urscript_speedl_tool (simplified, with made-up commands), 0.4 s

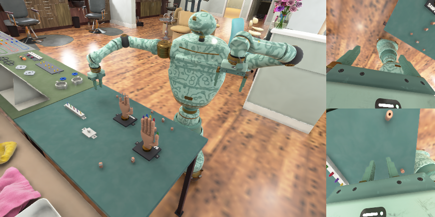R -417 666 1155, 0 100 0, 60 0 80, 32. L 349 406 792, 1 100 0, -93 1 37, 110. Base. Camera 749, 4 58 81, 100 -7 0

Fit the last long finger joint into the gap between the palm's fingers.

right: speedl(in_tool([0.208, 0.091, 0.043, 0.00, 0.00, 0.00]), a=5)
right: rq_move(181)
left: speedl(in_tool([0.000, 0.000, 0.000, 0.00, 0.00, 0.00]), a=5)
left: rq_move(0)
set_base([0.000, 0.000, 0.000])
